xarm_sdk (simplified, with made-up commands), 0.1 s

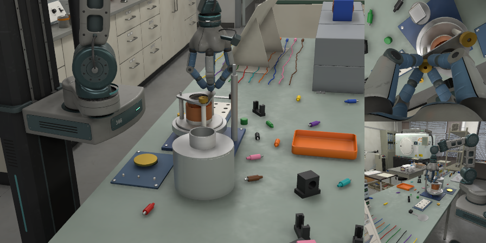R 435 62 155, 0 0 -100, -94 -33 0, 19, tips 0 -19 156, 19 0 156, 0 19 156, -19 0 156. Base. Camera 904 -1099 567, -40 83 -39, 91 42 -4
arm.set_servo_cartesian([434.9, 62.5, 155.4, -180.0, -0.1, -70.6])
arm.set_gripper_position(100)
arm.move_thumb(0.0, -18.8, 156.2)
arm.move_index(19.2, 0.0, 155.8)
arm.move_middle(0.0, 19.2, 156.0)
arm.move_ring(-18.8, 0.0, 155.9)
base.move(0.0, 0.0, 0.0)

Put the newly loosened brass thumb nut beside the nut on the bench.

arm.set_servo_cartesian([434.4, 62.5, 156.3, -180.0, -0.1, -70.9])
arm.set_gripper_position(22)
arm.move_thumb(0.0, -7.4, 150.9)
arm.move_index(2.2, -2.0, 146.8)
arm.move_middle(0.0, 2.3, 147.1)
arm.move_ring(-1.8, -2.0, 146.9)
base.move(0.2, 0.0, 0.0)
